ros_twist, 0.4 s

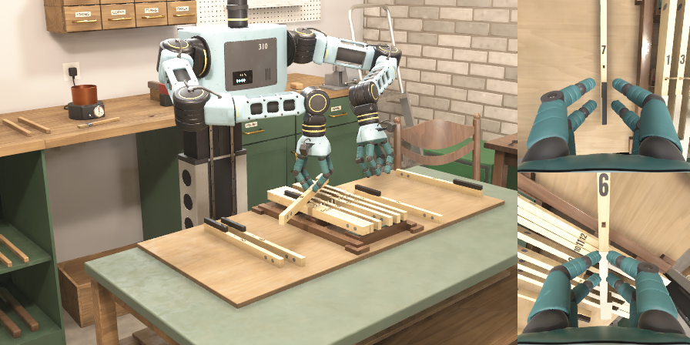R 483 -88 122, 1 -2 -100, -86 -50 0, 5, tips 18 -11 130, 19 11 131, -19 10 130, -19 -11 130. L 471 173 106, 33 -6 -94, 0 -100 6, 22, tips 19 19 131, 19 -19 131, -19 -19 132, -19 19 131. Base. Camera 1696 -1213 652, -76 59 -29, 62 78 -2

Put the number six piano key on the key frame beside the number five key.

right_twist: {linear: {x: -0.058, y: 0.090, z: 0.000}, angular: {x: -0.02, y: 0.04, z: 1.35}}
right_gripper: {position: 0.000}
right_thumb: {thumb_x: 0.000, thumb_y: 0.000, thumb_z: 0.000}
right_index: {index_x: 0.000, index_y: 0.000, index_z: 0.000}
right_middle: {middle_x: 0.000, middle_y: 0.000, middle_z: 0.000}
right_ring: {ring_x: 0.000, ring_y: 0.000, ring_z: 0.000}
left_twist: {linear: {x: 0.000, y: 0.000, z: 0.000}, angular: {x: 0.00, y: 0.00, z: 0.00}}
left_gripper: {position: 0.022}
left_thumb: {thumb_x: 0.000, thumb_y: 0.000, thumb_z: 0.000}
left_index: {index_x: 0.000, index_y: 0.000, index_z: 0.000}
left_middle: {middle_x: 0.000, middle_y: 0.000, middle_z: 0.000}
left_ring: {ring_x: 0.000, ring_y: 0.000, ring_z: 0.000}
cmd_vel: {linear: {x: 0.000, y: 0.000}, angular: {z: 0.000}}
